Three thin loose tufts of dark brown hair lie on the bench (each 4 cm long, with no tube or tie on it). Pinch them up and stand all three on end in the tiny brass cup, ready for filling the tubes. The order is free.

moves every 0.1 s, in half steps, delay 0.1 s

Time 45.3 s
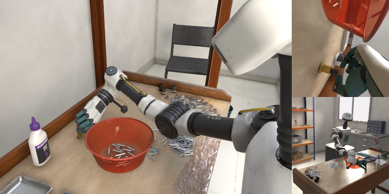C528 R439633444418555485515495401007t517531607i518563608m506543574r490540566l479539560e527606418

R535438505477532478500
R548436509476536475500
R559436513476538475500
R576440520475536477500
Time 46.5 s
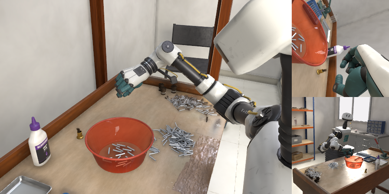C528 R481606456440580500457467416007t517531607i518563608m506543574r490540566l479539560e579601436

R514494502
R507494499
R503496497
hold
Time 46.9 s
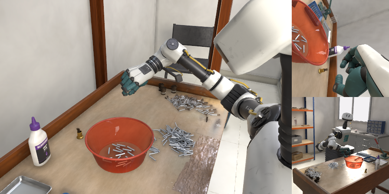C528 R485605457440580500457467416007t517531607i518563608m506543574r490540566l479539560e584597436

hold
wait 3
R499496497
hold
hold
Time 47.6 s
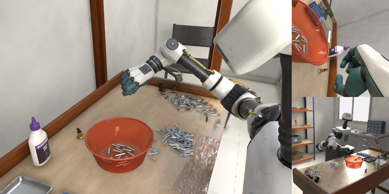C528 R485605457440580500457467416007t517531607i518563608m506543574r490540566l479539560e584597436

hold
R502494496
R502484496e496496498
R503468497e493484495
R503452497501500503500e490470492
